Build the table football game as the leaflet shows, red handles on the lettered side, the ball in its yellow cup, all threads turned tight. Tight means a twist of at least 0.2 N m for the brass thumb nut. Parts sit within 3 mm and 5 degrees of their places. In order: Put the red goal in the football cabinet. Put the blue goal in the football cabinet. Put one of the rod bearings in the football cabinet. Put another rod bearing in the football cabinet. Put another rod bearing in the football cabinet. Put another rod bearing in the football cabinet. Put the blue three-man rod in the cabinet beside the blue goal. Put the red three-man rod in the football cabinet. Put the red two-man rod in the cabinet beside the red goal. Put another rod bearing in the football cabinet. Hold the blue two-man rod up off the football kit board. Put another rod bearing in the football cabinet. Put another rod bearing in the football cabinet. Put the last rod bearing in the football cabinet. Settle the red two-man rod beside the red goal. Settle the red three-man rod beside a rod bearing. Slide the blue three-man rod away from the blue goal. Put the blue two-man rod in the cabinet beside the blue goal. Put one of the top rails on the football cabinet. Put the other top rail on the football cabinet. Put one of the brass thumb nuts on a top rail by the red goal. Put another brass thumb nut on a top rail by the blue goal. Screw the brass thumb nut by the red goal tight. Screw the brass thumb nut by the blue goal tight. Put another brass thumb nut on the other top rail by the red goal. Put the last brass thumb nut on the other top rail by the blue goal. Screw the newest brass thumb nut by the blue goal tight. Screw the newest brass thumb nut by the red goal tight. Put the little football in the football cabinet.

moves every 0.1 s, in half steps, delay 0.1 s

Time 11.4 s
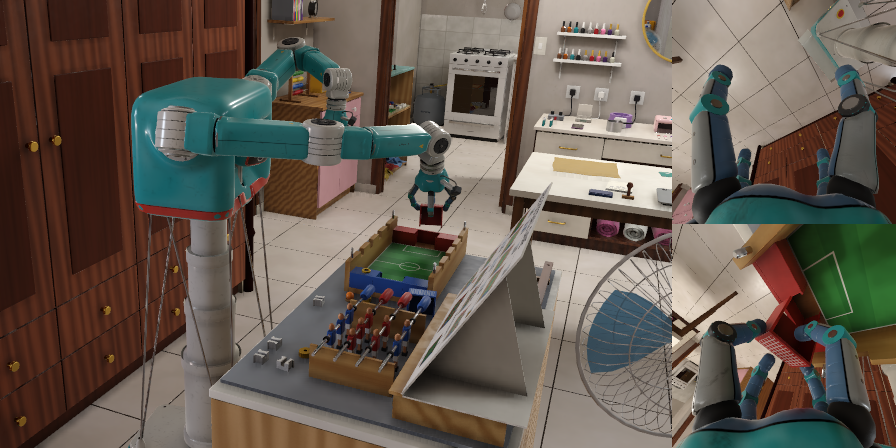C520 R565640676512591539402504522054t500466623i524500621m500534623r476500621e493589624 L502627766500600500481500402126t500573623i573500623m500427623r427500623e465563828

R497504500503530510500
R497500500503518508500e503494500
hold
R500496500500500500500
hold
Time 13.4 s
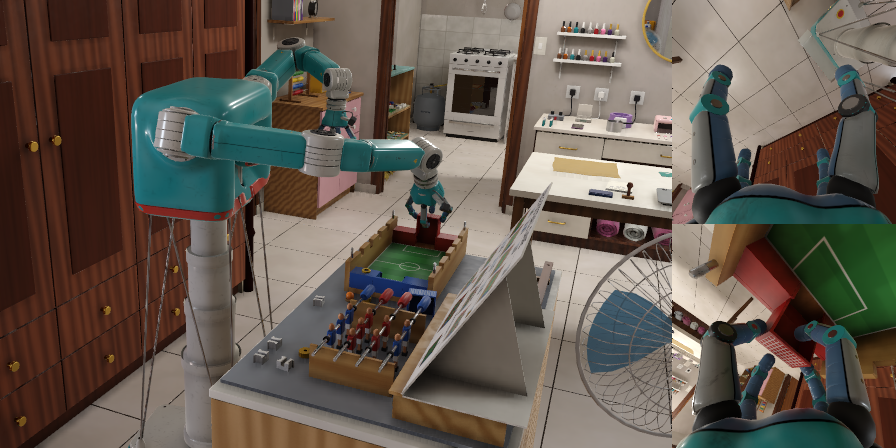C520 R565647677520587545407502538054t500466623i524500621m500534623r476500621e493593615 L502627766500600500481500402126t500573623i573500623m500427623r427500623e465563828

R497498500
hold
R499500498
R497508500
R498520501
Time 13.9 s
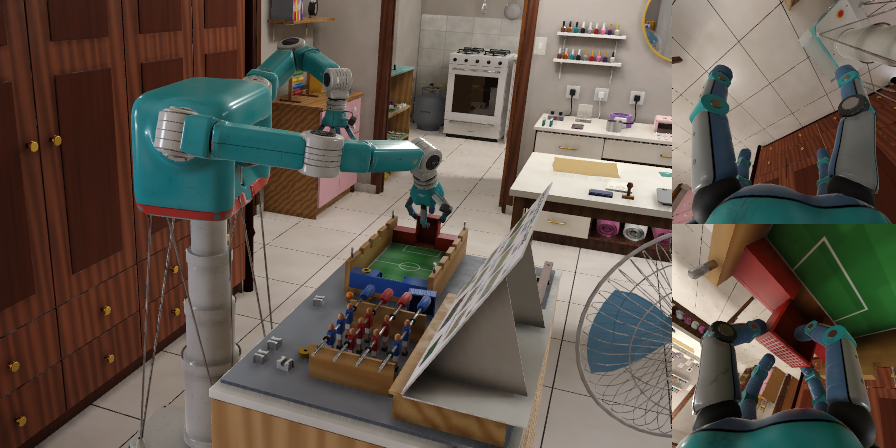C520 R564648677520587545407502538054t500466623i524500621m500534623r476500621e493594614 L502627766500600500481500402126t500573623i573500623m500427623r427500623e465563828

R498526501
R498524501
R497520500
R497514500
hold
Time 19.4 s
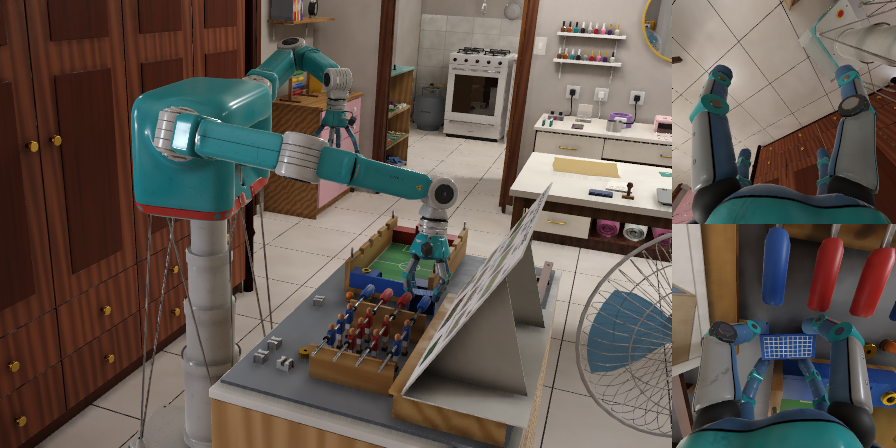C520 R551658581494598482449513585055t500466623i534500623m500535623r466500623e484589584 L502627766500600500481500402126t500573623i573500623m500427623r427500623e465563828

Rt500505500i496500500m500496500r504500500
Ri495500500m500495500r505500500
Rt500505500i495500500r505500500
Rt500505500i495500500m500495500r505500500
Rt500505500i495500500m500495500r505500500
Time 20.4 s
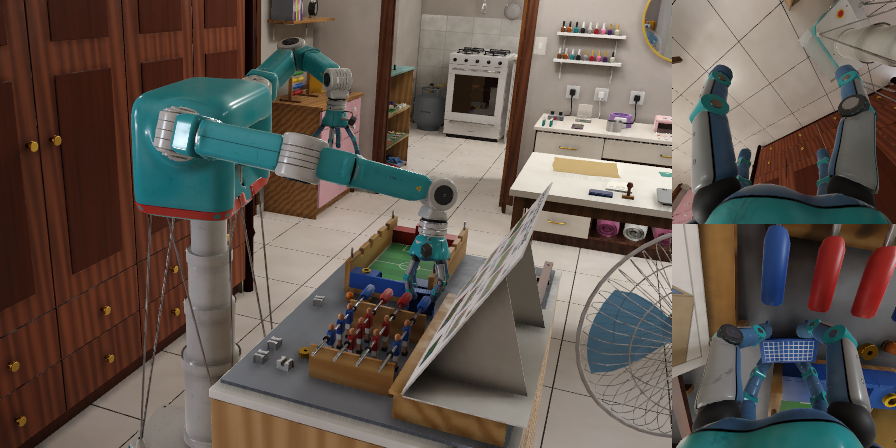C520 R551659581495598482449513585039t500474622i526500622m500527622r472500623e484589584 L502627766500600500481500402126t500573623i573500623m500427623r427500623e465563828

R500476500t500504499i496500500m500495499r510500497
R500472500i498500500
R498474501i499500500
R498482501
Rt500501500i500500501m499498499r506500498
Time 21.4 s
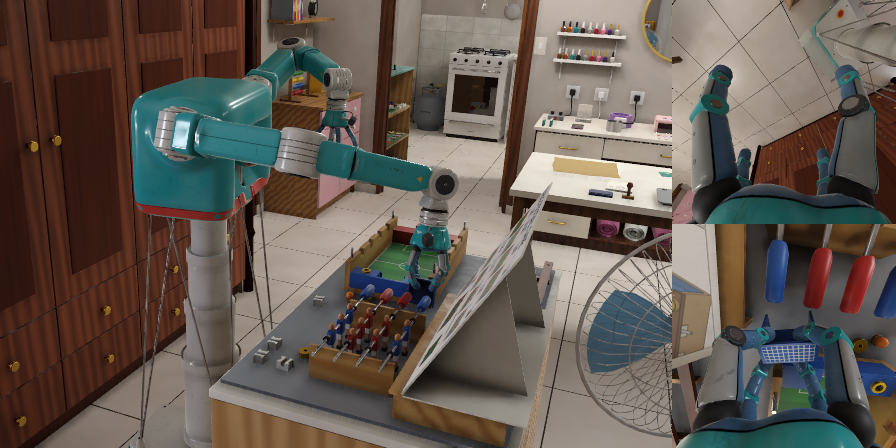C520 R551653581495598482449513585030t500478622i522500622m500522621r474500623e483586583 L502627766500600500481500402126t500573623i573500623m500427623r427500623e465563828

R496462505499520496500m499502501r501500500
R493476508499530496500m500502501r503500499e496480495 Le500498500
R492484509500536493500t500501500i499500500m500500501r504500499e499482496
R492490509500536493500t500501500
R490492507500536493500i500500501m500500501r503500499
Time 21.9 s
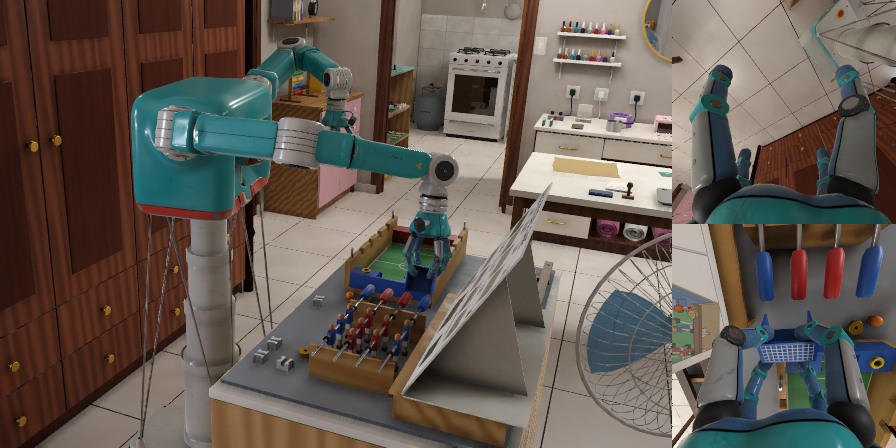C520 R550646583495598482472515595033t500477623i524500623m500524622r474500623e482580581 L502627766500600500481500402126t500573623i573500623m500427623r427500623e465563828

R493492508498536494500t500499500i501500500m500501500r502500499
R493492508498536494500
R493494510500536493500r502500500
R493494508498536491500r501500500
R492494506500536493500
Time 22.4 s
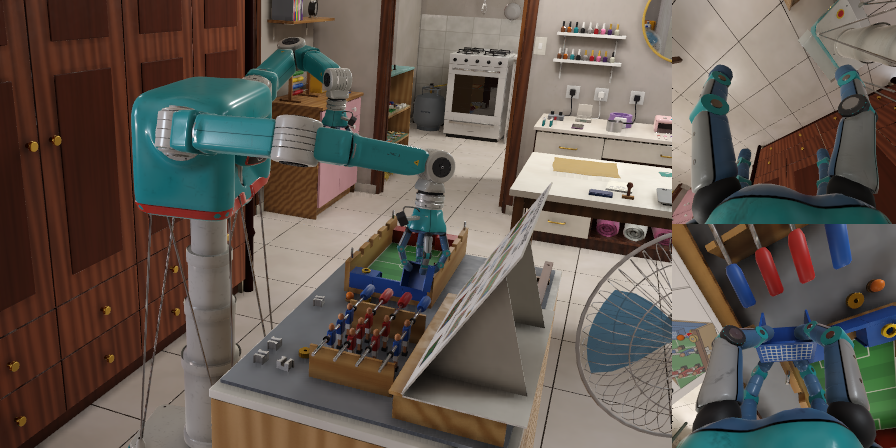C520 R549645585495598483502517599035t500476623i524500623m500524623r474500623e481579580 L502627766500600500481500402126t500573623i573500623m500427623r427500623e465563828

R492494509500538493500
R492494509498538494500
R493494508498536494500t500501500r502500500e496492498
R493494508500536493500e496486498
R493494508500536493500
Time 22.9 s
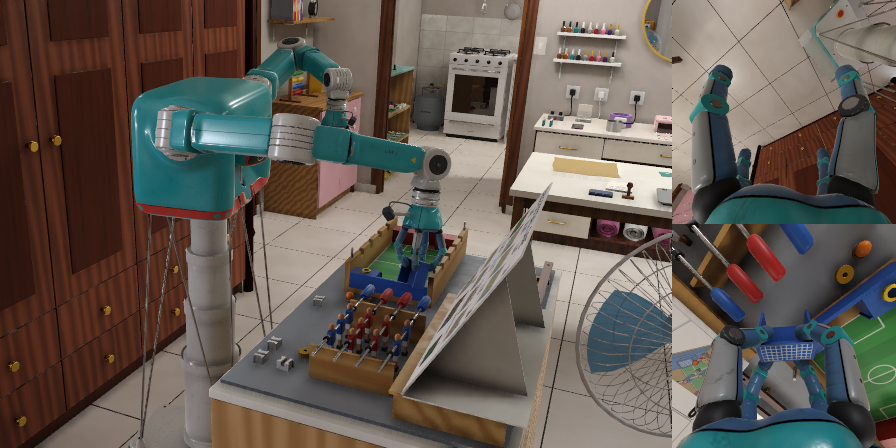C520 R547644587496599484537517591035t500476623i524500623m500525623r474500623e480578578 L502627766500600500481500402126t500573623i573500623m500427623r427500623e465563828

R492494509500536493500
R492494509499536496500r501500499
R493494508499536496500
R493496508500536493500
R492496509500536493500
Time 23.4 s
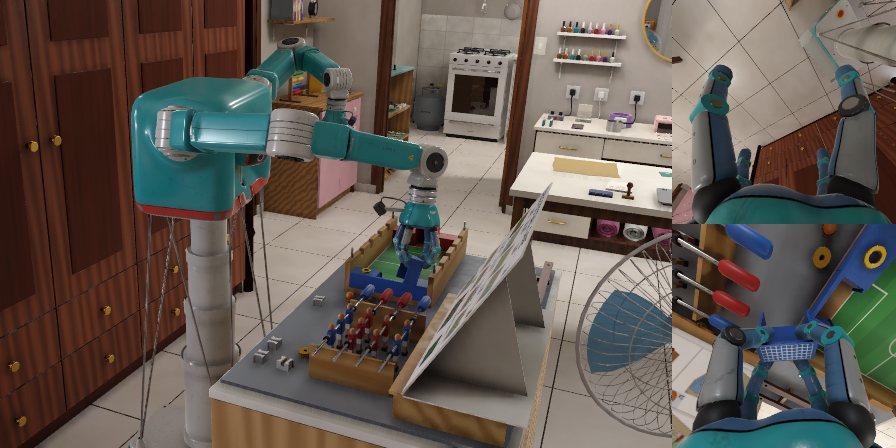C520 R545643589495599485566514574034t500477623i524500623m500525623r474500623e479576577 L502627766500600500481500402126t500573623i573500623m500427623r427500623e465563828

R492494509500536493500
R493494508498538494500
R493494508498538494500t500499500r501500500
R492496509501536494500m500501500
R492494509501536494500e495492496
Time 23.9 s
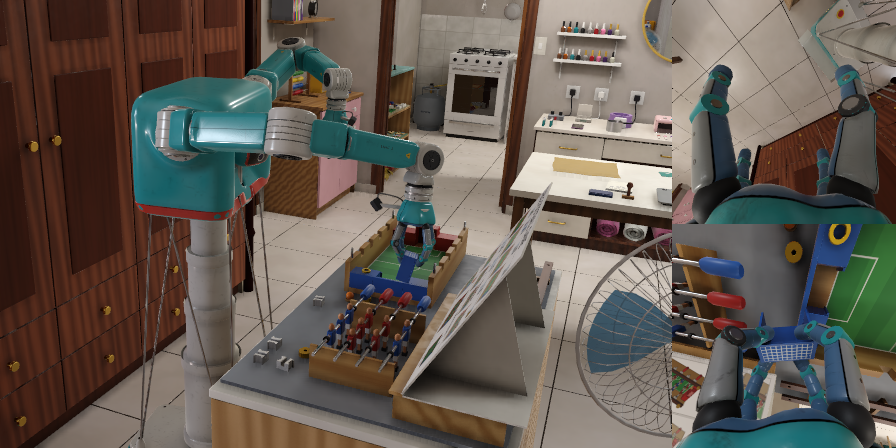C520 R544643591496599485588510546035t500476623i524500623m500525623r474500623e478575576 L502627766500600500481500402126t500573623i573500623m500427623r427500623e465563828

R490496507499536496500e497490500
R493494508498536494500t500501500i499500500m500499500r502500499e497490500
R493496508500536493500i498500500m500498500r503500499
R493496508501536494500t500502500
R492496509499538496500t500501500
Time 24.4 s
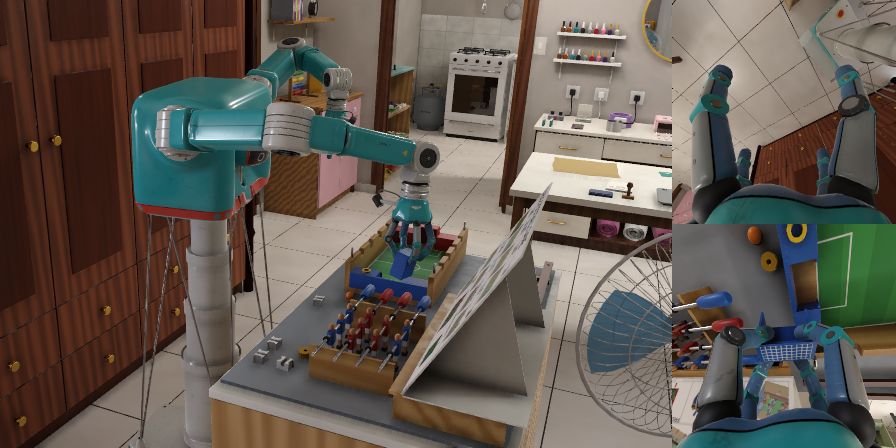C520 R542642593497599487599505514035t500476623i524500623m500525623r474500623e477573575 L502627766500600500481500402126t500573623i573500623m500427623r427500623e465563828

R492494509499538496500i500500499r502500500
R493494508501536494500i501500500m500501500
R493496508500536493500r501500500
R492496509498536494500t500499500
R492496509499536496500e498490501
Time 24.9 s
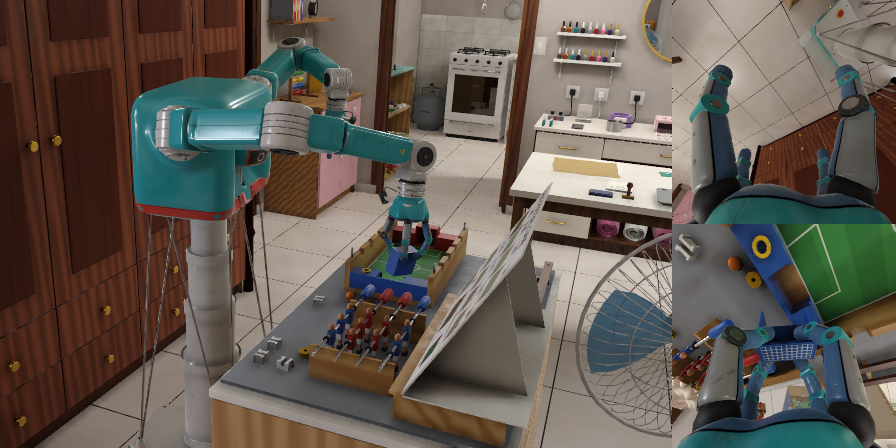C520 R540642596497599488598500479034t500477623i524500622m500524623r475500623e476572575 L502627766500600500481500402126t500573623i573500623m500427623r427500623e465563828

R493496508499536496500
R493496508501536494500
R492496509501536494500
R492496509499538496500i501500500
R493496508499538496500
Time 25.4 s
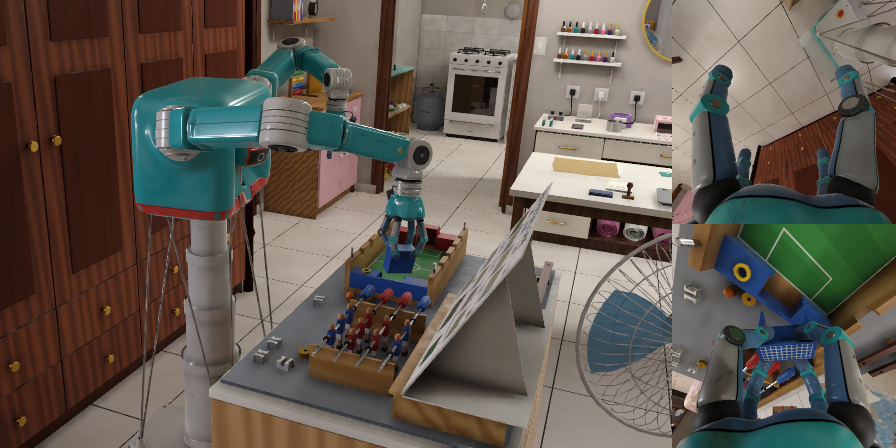C520 R539642598497599489585496448035t500476623i524500623m500525623r474500623e476571574 L502627766500600500481500402126t500573623i573500623m500427623r427500623e465563828

R492496509499536496500
R490496507501536494500
R492496506501536494500e496490498
R493496508499536496500e500490503
R493496510499538496500e500492503
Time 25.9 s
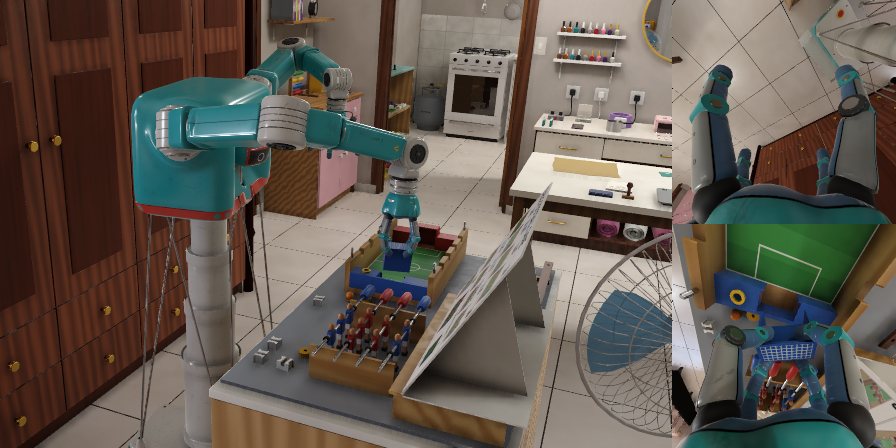C520 R537641600498599490562494422035t500476623i524500623m500525623r474500623e475569574 L502627766500600500481500402126t500573623i573500623m500427623r427500623e465563828

R494498509499534496500
R495496504500522497500
hold
hold
R498498501
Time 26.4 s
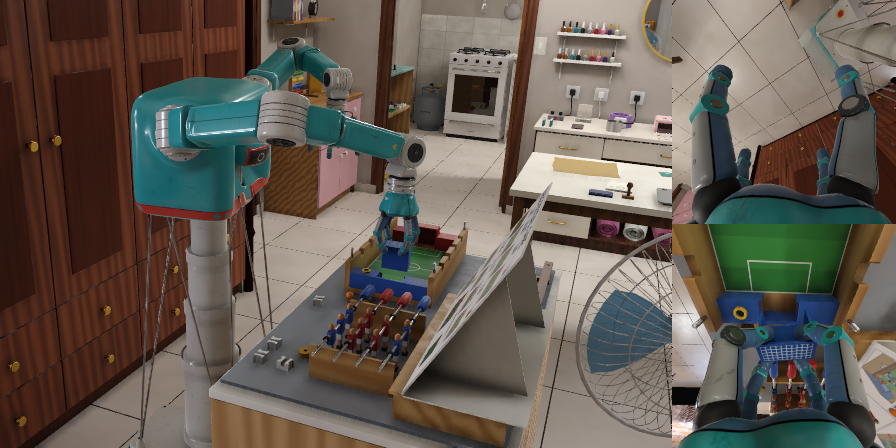C520 R536641601498599490541492409035t500476623i524500623m500525623r474500623e475568574 L502627766500600500481500402126t500573623i573500623m500427623r427500623e465563828

R498498501500502500500
R495498504499514498500
R493498508499528496500
R490502510501534494500
R490508510500530497500
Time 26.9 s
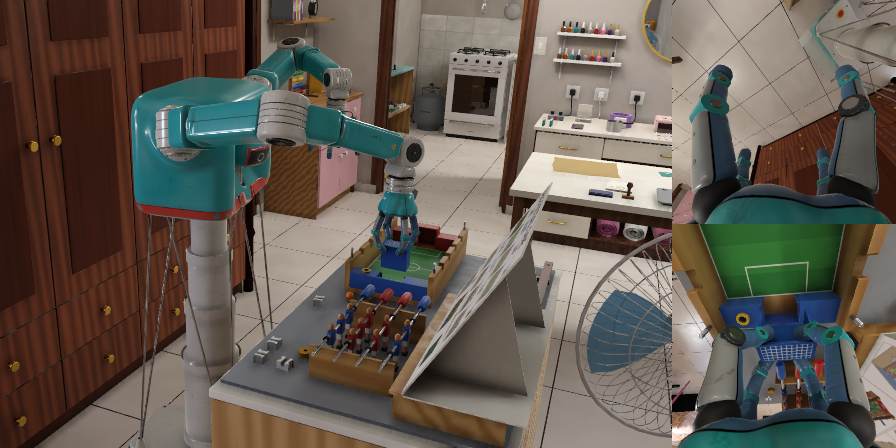C520 R535641602498600490528491404035t500476623i524500623m500525623r474500623e475568574 L502627766500600500481500402126t500573623i573500623m500427623r427500623e465563828

R492514509500506500500
R496516505501484502500
R497510502501482502500
hold
hold
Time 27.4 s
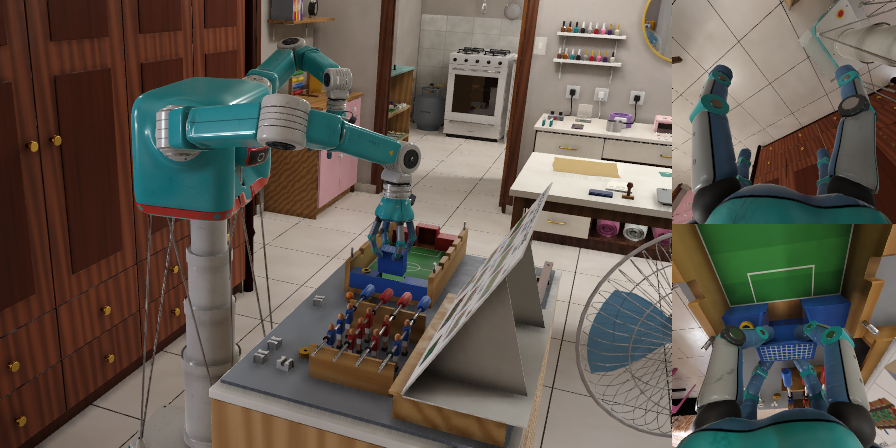C520 R534645604498600491528492404035t500476623i524500623m500525623r474500623e475569574 L502627766500600500481500402126t500573623i573500623m500427623r427500623e465563828

hold
R498498497492498496500
R496502495484494492500
R498504497485494494500
R497506500
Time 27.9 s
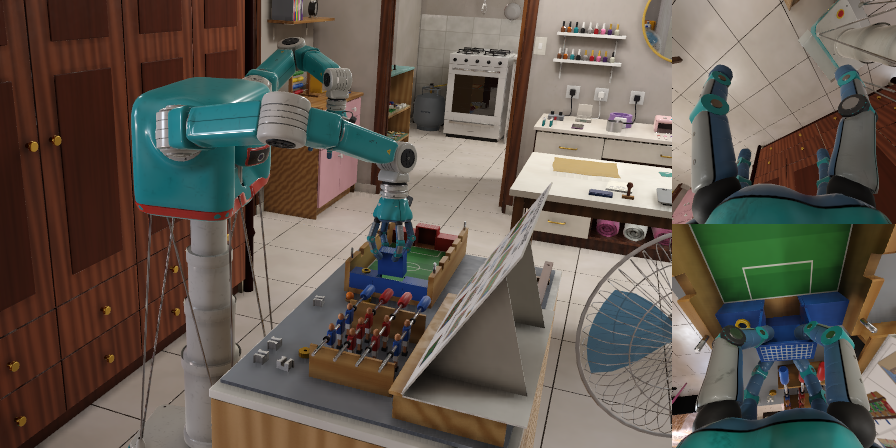C520 R533646603501599484531484406035t500476623i524500623m500525623r474500623e475568574 L502627766500600500481500402126t500573623i573500623m500427623r427500623e465563828

R495504496
R492502496
R496502498495500504500e507498510
R501502504493500510500e518500524
R506502508492500513500
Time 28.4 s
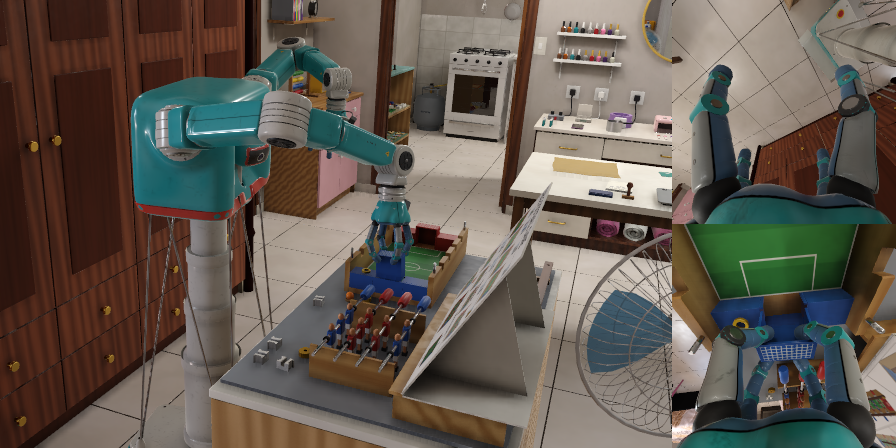C520 R533647602500598480532481407035t500476623i524500623m500525623r474500623e476568575 L502627766500600500481500402126t500573623i573500623m500427623r427500623e465563828

R506504505493500510500
R502502503495500506500
hold
hold
R499498498
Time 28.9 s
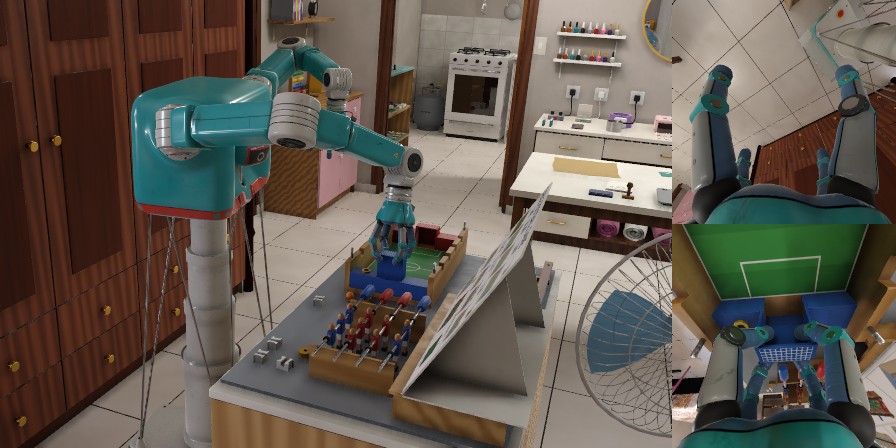C520 R534648603493597476533480408035t500476623i524500623m500525623r474500623e480570580 L502627766500600500481500402126t500573623i573500623m500427623r427500623e465563828

R499496498
R500488500
R498480501
R498482501
hold
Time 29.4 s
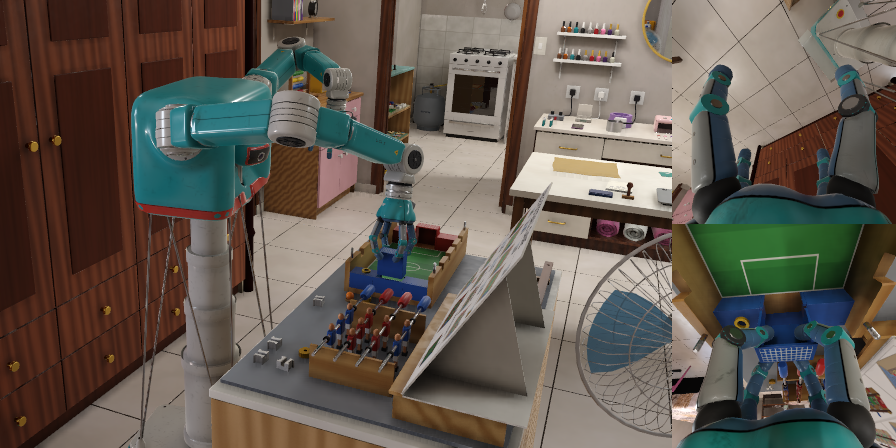C520 R534646603493597476533480408035t500476623i524500623m500525623r474500623e479569580 L502627766500600500481500402126t500573623i573500623m500427623r427500623e465563828

hold
hold
R499500498500498493500
R496502498500498487500
R496504498502498489500
R496506498
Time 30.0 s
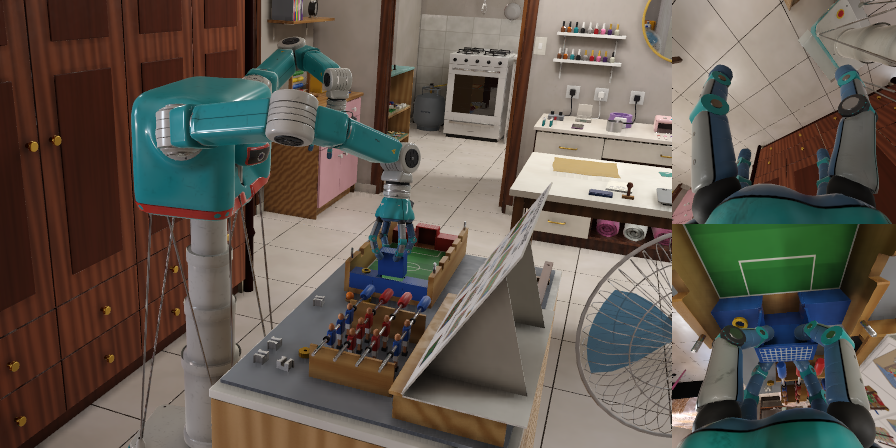C520 R534646603498597476533478408035t500476623i524500623m500525623r474500623e478568579 L502627766500600500481500402126t500573623i573500623m500427623r427500623e465563828

R493504498
R493500498
R496500498496500505500
R501502502494500509500
R505504506493500510500
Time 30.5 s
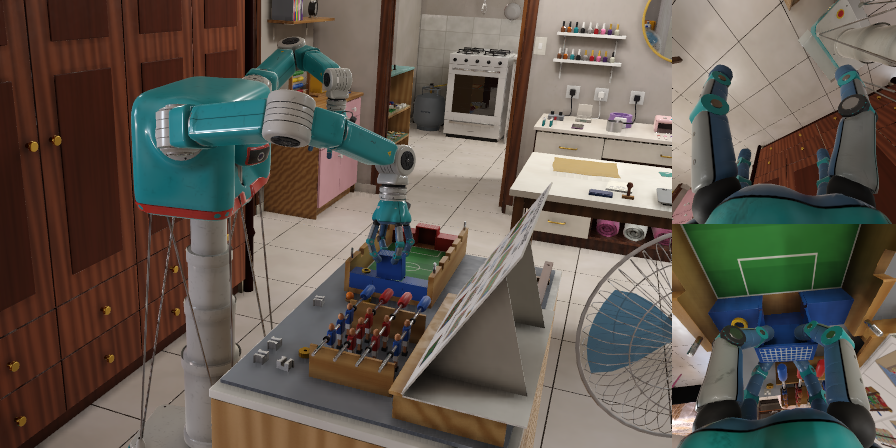C520 R533648602499597476533478408035t500476623i524500623m500525623r474500623e478568578 L502627766500600500481500402126t500573623i573500623m500427623r427500623e465563828

R506504505493500510500
R502502503496500508500
hold
hold
R498508501
